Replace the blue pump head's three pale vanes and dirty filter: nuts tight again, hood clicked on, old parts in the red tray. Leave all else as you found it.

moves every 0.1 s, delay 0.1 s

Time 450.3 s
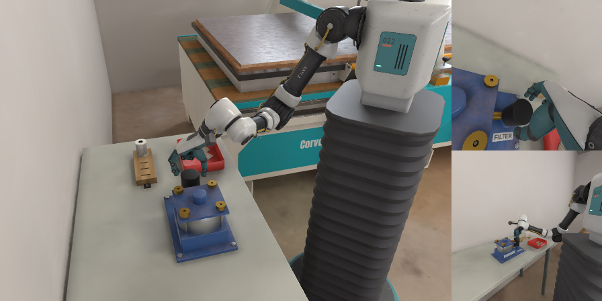C532 R473657470500600500401500516068t515505624i523588625m506588625r490540566l478539559e545633527

R501511500
R501510500
R501507500t500510500i500489500m500490500
R501504499t500512500i500486500m500488500
Rt500512500i500488500m500488500
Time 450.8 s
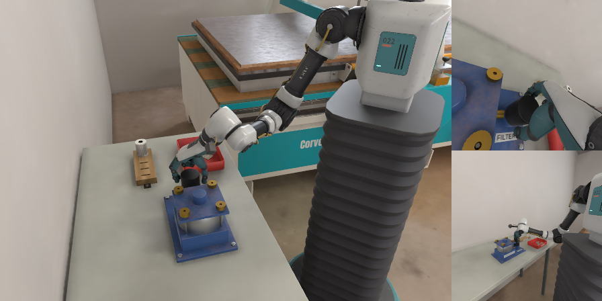C532 R472662470500600500401500516064t515507624i523586625m506586625r490540566l478539559e546634527

Rt500499500i500500501m501500500
Rt501512499i500495500m500496499r500500499l500500499
Rt502527495i499487498m500488497r500500497l501500497
Rt504540489i498479496m499481495
Rm499481494r500500497l501501497
Rt504540488i498477495m499479494r500500497
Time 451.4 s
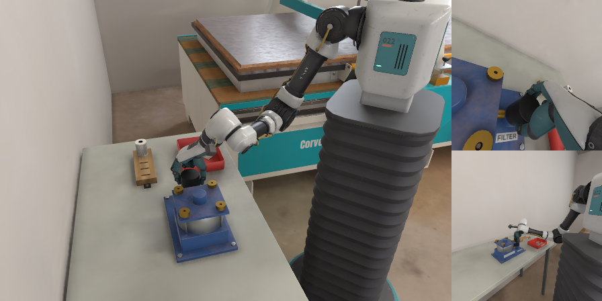C532 R472663470500600500401500516050t515514624i524579626m506579625r490540563l479539557e547634527

R501499499r500500497l500500498
Rr500500497l500500498
hold
Rm500479494r500501497l500501498
hold
hold
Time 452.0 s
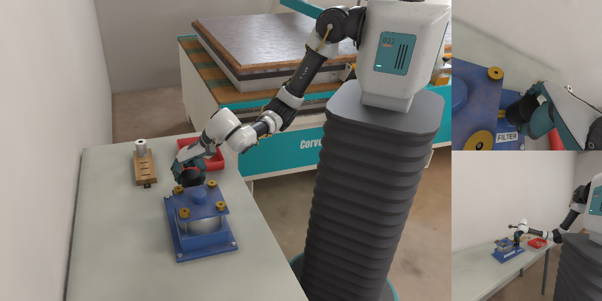C532 R472663470500600500401500516050t515514624i524579625m506579625r490540559l479540553e547634527

R501497499r499501498l500501498
R501494499
R500491499
R501488499r500502499
R501485499
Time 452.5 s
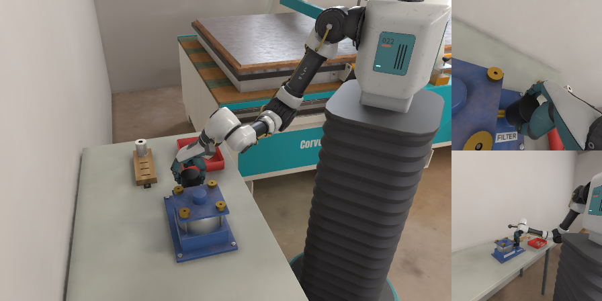C532 R472661470500600500401500516050t515514625i524579625m506579625r490542556l478542551e546634527

R502490500
hold
R500497500
hold
hold
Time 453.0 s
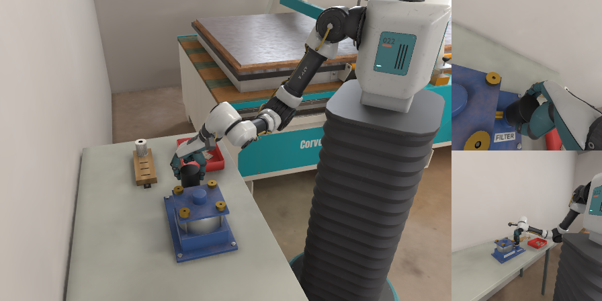C532 R472658470500600500401500516050t515514625i524579625m506579625r490543555l478542551e545634526

R501490500
R501481500
R501475500
R502475499
R501476499
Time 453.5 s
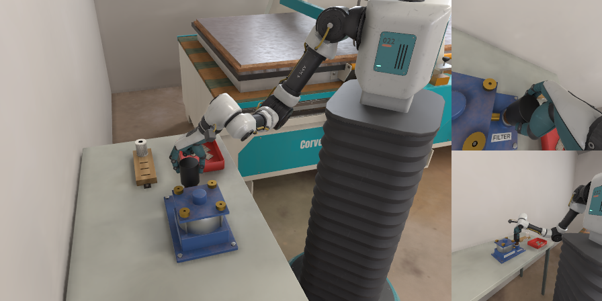C532 R472651470500600500401500516050t515514625i524579625m506579625r490543555l478542551e542632526

R500479501
R496485509
R492490518
R487497528
R483506534
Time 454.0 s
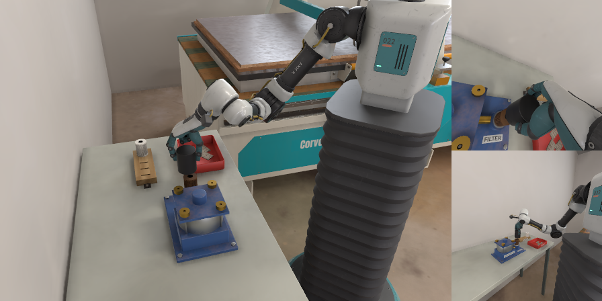C532 R469643475500600500401500516050t515514625i524579625m506579625r490543555l478542551e536628531

R484520533
R487533529
R490545523
R491551518
R494544513
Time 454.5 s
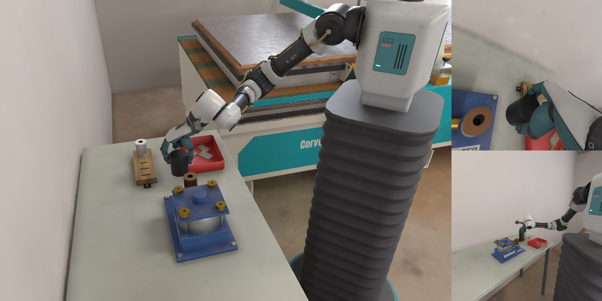C532 R461660491501600500401501516050t515514625i524579625m506579625r490543555l478542551e530616554

R496532509
R498522505
R500513501
R501505499
hold
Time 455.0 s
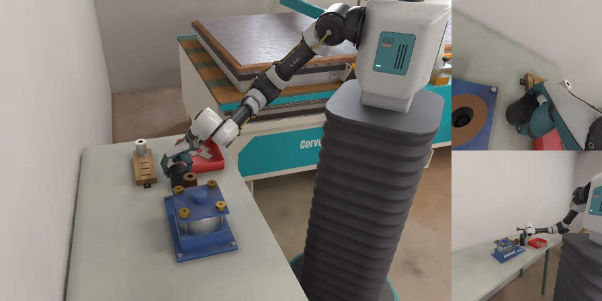C532 R459675494500600500401500516050t515514625i524579625m506579625r490543555l478542551e536622553

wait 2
Rt501521496i499488498m500489497
R501499499500501500500t500501500i500499500m500499500
Rt500498500i500502500m500502500
Rt500497500i500505500m500504500
R500498500t500490499i500511500m500511500r500499502l500499501
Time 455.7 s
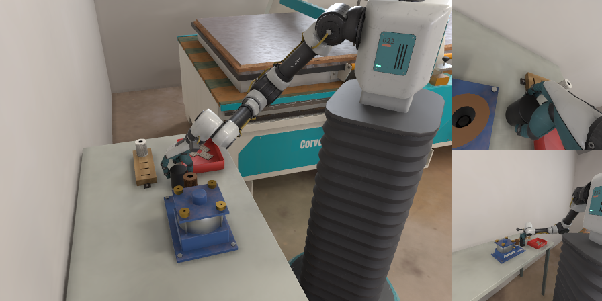C532 R459675494500600500401500517055t515511625i524581625m506580625r490543555l478542551e537623552

Ri500510500m500511500r500496504l501498505
Rt500495500i500504500m500504500r500499505l500499504
Rt500501501i500499500r500499503l501498504
R501497499r500501504l501499504
R501492499t500502500r500500504l501499504
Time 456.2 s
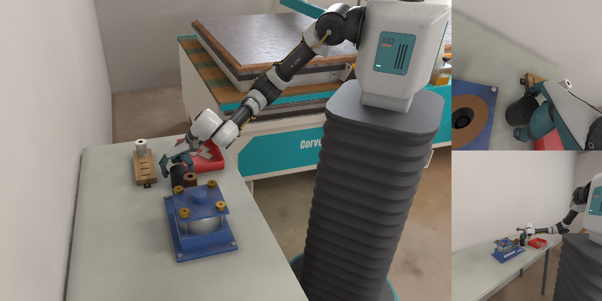C532 R459675494500600500401500517070t515503625i524589626m506589626r490541561l478539556e537623552

R501486499
R501483499r500500502
R501482500
R501482499r500499501
R502483498r500499501
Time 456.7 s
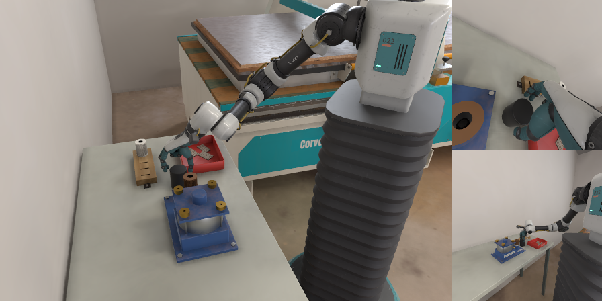C532 R459668494500600500401500517069t515505624i524589626m506588626r490541565l479539559e534619555

R505483492500502500500
R509481484500504500500
R514476473500506500500
R517472465500508500500t500505500i500496500m500495500
R520478461501509500500
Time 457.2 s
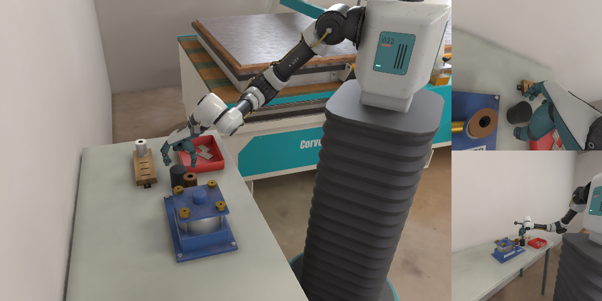C532 R464657486500600499403500524068t515505624i524588626m506588626r490540566l479539559e533621549

R520488461501508500500t500505500i500496500m500495500
R517498467500507500500t500505500i500495500m500496500
R513504477500505500500t500501500i499500500m500499500
R507508489t501510500i499495500m500495499r500500499
R503510497t500501500i500499500m500499500r500500501
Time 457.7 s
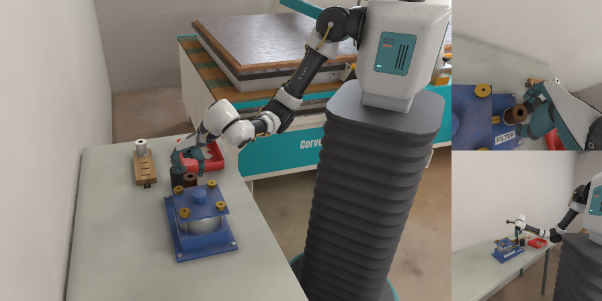C532 R472654469500600500407500536056t515512624i524583626m506582626r490540566l479539559e544633520

R501511501t501513498i500492499m500493498r500500499l500501499
R501512501t500497500i501500500m500501500r500500501l500500501
R502511500i500501500l500500501
R501509499t499497501i500495500m501495501
R501505499t499500500i500488500m500489500
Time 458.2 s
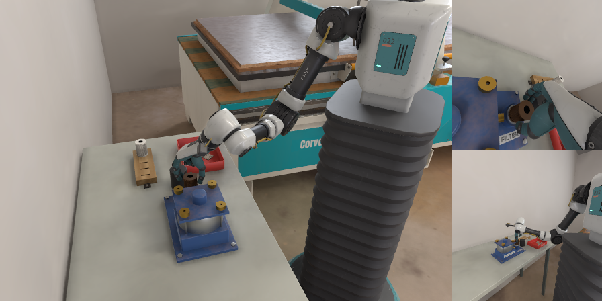C532 R472661470500600500407500536050t515515624i524579625m506579625r490540566l479539560e547634520

R501501500i500488500m500488500
Rt501511498i499498499m500498499r500500499l500500499
Rt502525495i499494498m500494497r500500497l501500498
Rt503536489i498487496m500488494l501500497
Rt504536488i498484495m499484494r500500497
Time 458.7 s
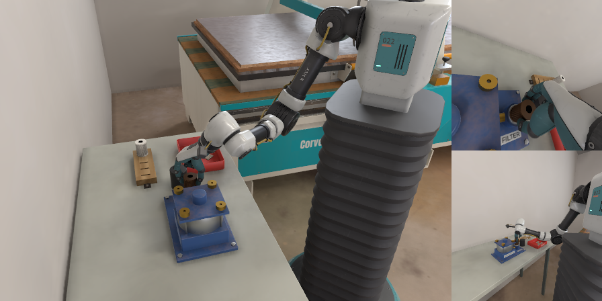C532 R472663470500600500407500536034t515522624i524570625m506571625r490540564l479539558e547635520

Rt504536487i498480494m499481493r500500497l501500497
Rr500500497
R500498500t504536486r500500497l500500498
R500498500r500500497l500500498
hold
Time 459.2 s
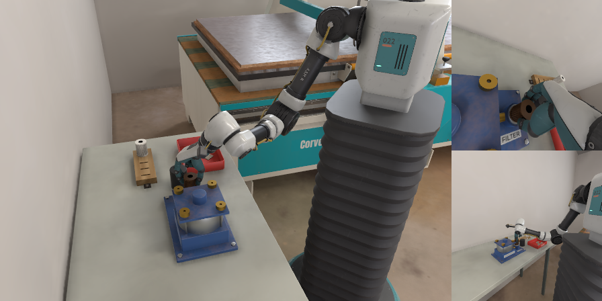C532 R472662470500600500407500536032t514523624i524569625m506570624r490540560l479539555e547635520

Rr500501498l500501498
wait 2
R500494500t505537485r499501498l500501499
R500491500
R500488500
R501486500r500502499l500501499
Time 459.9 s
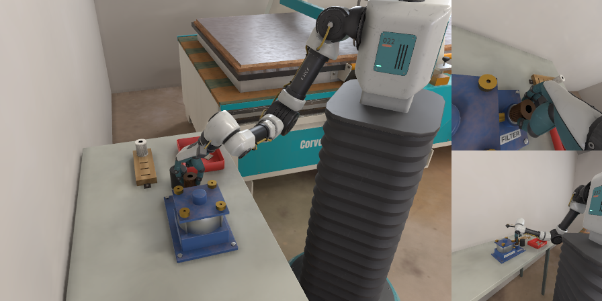C532 R472662470501600500407501536032t515523624i524570625m506570625r490541557l478541552e547635520

R501485500
R500482500
R500483500
R501488500
R502496500
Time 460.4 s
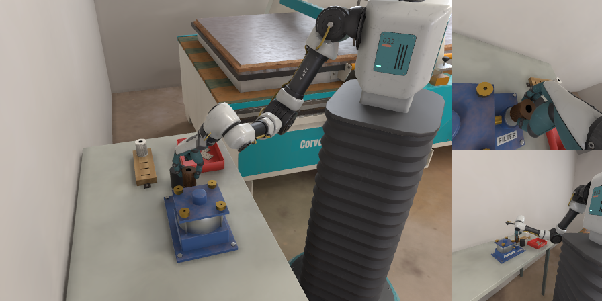C532 R472655470500600500407500536031t515523624i524570625m506570625r490543556l478542551e545633520

hold
hold
R502496500
R502493501
R501490509500501500500
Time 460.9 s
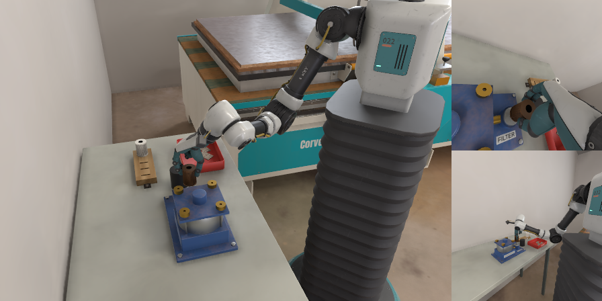C532 R472654470500600500407500536031t515523624i524570625m506570625r490543556l478542551e544633519

R500492519500502500500
R500493532500504500500
R500493541500507500500
R499495548500511500500
R499499553500514500500
